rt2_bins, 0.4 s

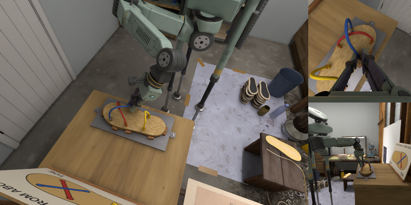R 674 -66 904, 38 -36 -85, -69 -72 0, 11. Camera 935 167 1438, -50 -27 -82, -54 84 5

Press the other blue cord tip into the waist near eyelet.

0 128 128 121 128 128 128 255
